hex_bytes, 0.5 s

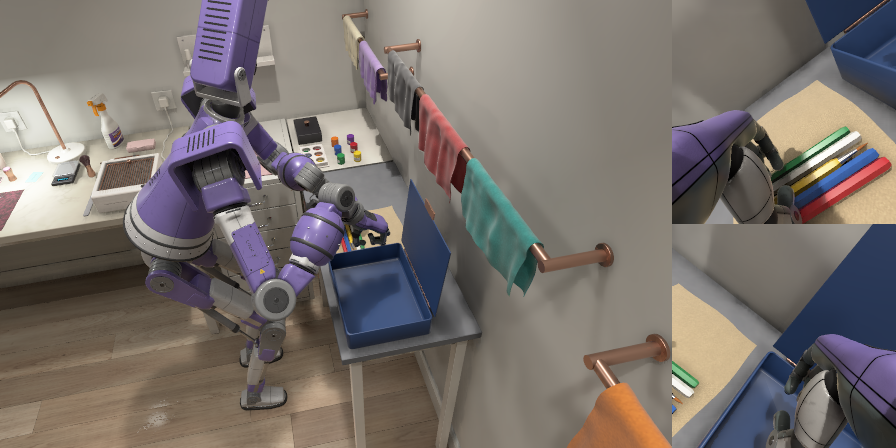R 37 919 967, -9 100 -2, 96 9 25, 11, tips 17 28 107, 17 65 108, 7 44 74, -10 41 65. L -24 1007 1155, 0 100 -1, -99 0 -16, 11, tips 17 -29 106, 18 -65 108, 7 -44 74, -10 -40 66. Base. Camera 1757, -4 65 76, 100 6 0

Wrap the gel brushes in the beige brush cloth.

8018037DA800800800E1D8008008008008008008008008008008008008007FD7C7800800800E2F800800800800800800800800800800800800800800800
